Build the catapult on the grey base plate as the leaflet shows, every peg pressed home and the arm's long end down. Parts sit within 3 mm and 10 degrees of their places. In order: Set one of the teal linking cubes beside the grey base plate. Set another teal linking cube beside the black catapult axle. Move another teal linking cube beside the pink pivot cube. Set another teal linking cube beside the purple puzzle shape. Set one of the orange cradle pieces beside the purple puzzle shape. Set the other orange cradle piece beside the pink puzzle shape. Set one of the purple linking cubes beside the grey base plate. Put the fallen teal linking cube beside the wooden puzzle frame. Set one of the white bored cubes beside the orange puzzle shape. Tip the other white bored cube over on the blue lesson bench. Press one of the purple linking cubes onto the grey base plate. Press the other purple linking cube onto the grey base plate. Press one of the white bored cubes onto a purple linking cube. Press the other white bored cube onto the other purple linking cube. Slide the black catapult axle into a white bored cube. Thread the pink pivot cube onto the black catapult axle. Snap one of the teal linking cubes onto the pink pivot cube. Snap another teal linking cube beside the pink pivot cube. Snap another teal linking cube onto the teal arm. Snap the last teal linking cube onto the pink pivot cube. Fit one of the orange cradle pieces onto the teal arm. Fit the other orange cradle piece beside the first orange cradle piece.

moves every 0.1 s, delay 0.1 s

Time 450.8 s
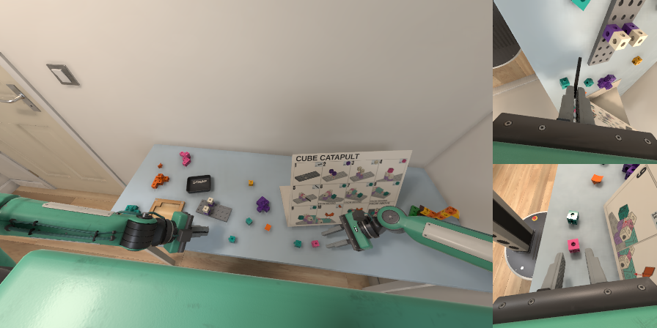C550 R569669299429571493490500599032e657582240 L463659303565572526529446579004e347573285 E506550

L486503500526522509500e493498485
L486504500525522509500e493499484
L487505501524521509500
L488505501523519509500
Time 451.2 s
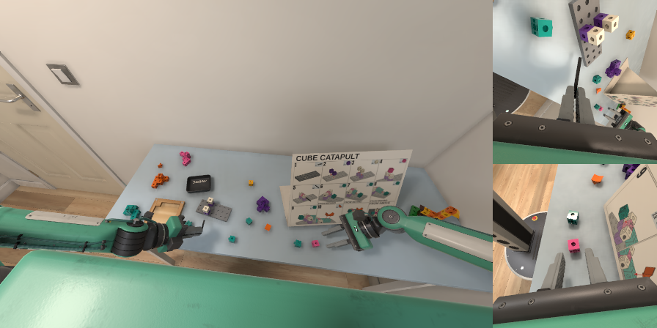C550 R569669299429571493490500599032e657582240 L458661304565569532558428539004e344572278 E506550

L489505501522517508500
R500500499 L489506500520516508500
L490506500518514508500
L492507500516512507500
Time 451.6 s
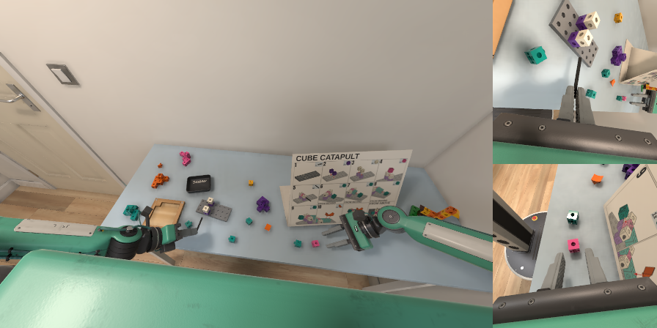C550 R570669299429571493490500599032e657582240 L453663304565566537572430498004e342572273 E506550

L493507500514511506500
L497506506509507504500
L502505513
L504503511
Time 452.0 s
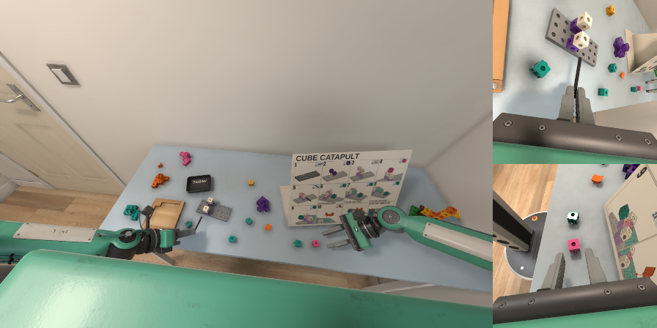C550 R570669299429571493490500599032e657582241 L451666306565564539575438477004e342573272 E506550

L502501504500500500500
L500499500
hold
hold
